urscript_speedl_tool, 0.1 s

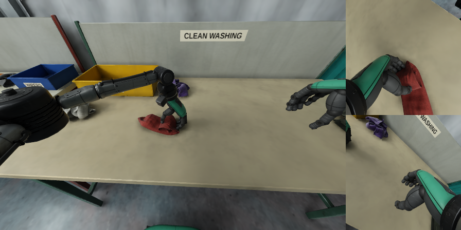R 376 233 245, -1 100 0, -5 0 100, 59, tips 15 10 124, 21 84 126, 4 84 126, -12 85 122, -28 87 109. L -14 385 353, -39 92 3, -92 -39 7, 60, tips 15 -9 124, 21 -84 126, 4 -84 125, -13 -85 121, -28 -87 109. Base. Head 3 32. Camera 1234, -1 68 73, 100 1 0

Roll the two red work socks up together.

speedl(in_tool([0.000, 0.000, 0.000, 0.00, 0.00, 0.00]), a=5) # right
rq_move(97) # right
set_thumb([0.000, 0.000, 0.000]) # right
set_index([0.000, 0.000, 0.000]) # right
set_middle([0.000, 0.000, 0.000]) # right
set_ring([0.000, 0.000, 0.000]) # right
set_little([0.000, 0.000, 0.000]) # right
speedl(in_tool([-0.001, 0.013, -0.004, -0.18, 0.02, 0.00]), a=5) # left
rq_move(113) # left
set_thumb([-0.001, -0.062, 0.000]) # left
set_index([0.000, 0.052, 0.000]) # left
set_middle([0.000, 0.052, 0.000]) # left
set_ring([0.000, 0.052, 0.000]) # left
set_little([0.000, 0.050, 0.000]) # left
set_base([0.000, 0.000, 0.00])
set_head([0.00, 0.00])
